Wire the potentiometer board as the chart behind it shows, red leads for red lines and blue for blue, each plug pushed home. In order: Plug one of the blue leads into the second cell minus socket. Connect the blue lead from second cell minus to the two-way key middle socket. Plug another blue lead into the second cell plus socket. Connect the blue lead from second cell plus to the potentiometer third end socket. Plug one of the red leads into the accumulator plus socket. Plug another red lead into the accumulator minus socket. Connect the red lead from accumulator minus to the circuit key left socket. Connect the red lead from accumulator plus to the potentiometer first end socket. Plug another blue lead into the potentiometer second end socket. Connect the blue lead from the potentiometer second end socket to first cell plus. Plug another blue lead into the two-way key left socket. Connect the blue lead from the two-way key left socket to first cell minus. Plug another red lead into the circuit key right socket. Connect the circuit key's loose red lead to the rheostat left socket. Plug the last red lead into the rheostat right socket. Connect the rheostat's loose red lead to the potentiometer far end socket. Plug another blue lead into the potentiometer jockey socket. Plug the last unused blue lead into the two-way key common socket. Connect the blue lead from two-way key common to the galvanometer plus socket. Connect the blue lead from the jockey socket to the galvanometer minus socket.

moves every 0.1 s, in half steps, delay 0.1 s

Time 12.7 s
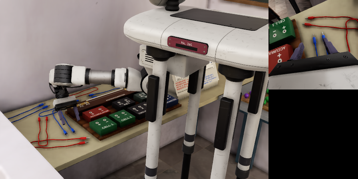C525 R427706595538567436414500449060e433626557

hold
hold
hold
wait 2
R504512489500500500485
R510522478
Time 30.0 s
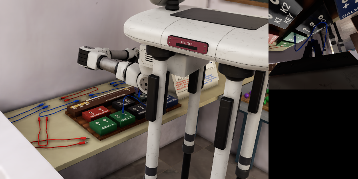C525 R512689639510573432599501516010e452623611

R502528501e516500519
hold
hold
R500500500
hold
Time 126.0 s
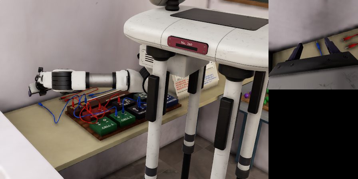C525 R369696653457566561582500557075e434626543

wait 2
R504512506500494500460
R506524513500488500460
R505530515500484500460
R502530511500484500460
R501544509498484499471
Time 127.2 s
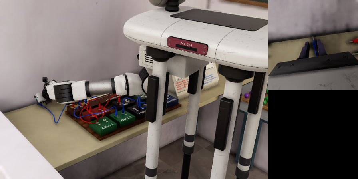C525 R370713657447566553571500571027e434643549

R500510500
hold
R500508500498500499500
R500508500498500499473
hold
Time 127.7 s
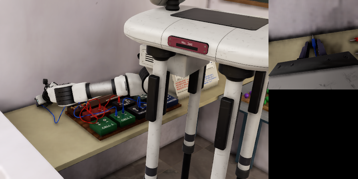C525 R370715657447566553571500571027e435645549

hold
hold
hold
hold
hold
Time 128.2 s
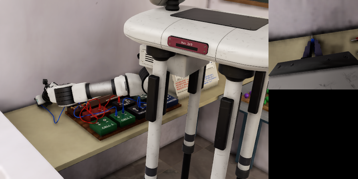C525 R369715657446566552570501571011e435645549

hold
hold
hold
R506476502500500496500
R509444499496496492500
R513416488488480485500
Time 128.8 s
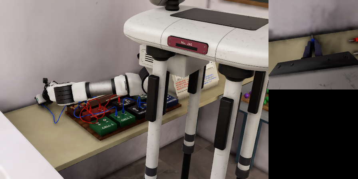C525 R370714657447567552570500571010e435643549

R525410479481466476500e491410518
R538412472479460471500
R553416462478458466500
R564422453481458465500
R571428447484460464500
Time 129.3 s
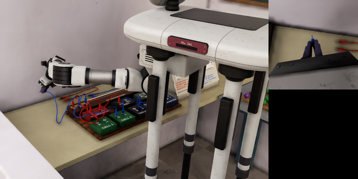C525 R379689649453585524544499590010e433623551

R577438443487462465500
R580446440491464467500
R583454437493466467500
R586460434493466467500
R591468434495466466500
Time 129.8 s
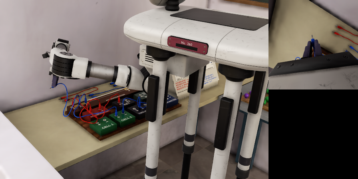C525 R400675634475597504511498599010e436610546

R592474432499466468500
R592482432501466468500
R593488432504466467500
R593494432504466467500
R593500432506466466500
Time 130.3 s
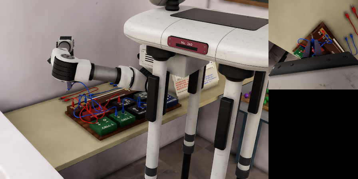C525 R425669617502600502480498598010e440607529

R591508434510464467500
R588516435513462466500
R587526438515460465500
R581536443520458465500
R572544450524454464500
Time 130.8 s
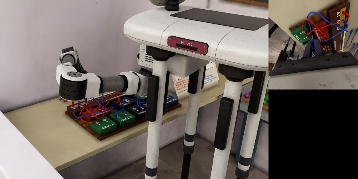C525 R446673601525595516451498587010e451614504

R560552458526452465500
R545560470529454468500e602602416
R530564481529460474500e602604433
R517560489518474485500
R506550496507488494500
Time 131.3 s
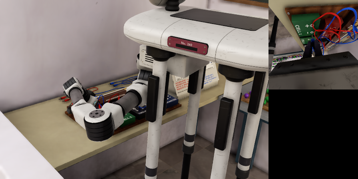C525 R461689591537576553418499558010e476638480

R501530498
hold
hold
hold
hold
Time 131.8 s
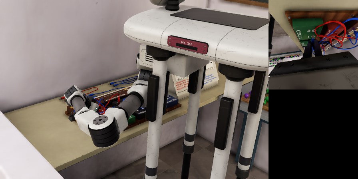C525 R462694591537575555417500556010e480643478

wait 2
R502504501
R506510502
R506516502
R502518501
R500514500
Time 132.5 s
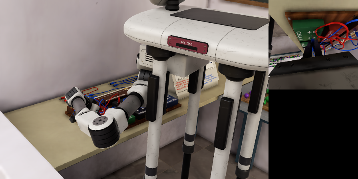C525 R463696591537575555417500556010e480644478

R495508502
R481502512
R464500523
R455500528e459514530
R458500527e464514527
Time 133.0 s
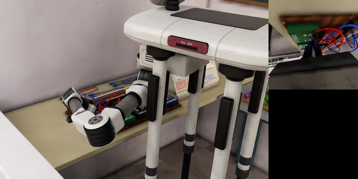C525 R457698594537575555417500556010e476645481

R474492518e477502517
R494482504e493488502
R526482482e524488481
R548486469
R538490478
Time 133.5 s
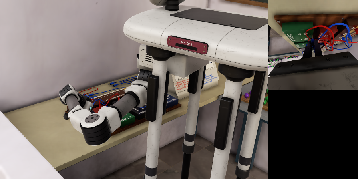C525 R456695595536575555417499556010e473645483

R516496491
hold
hold
hold
hold
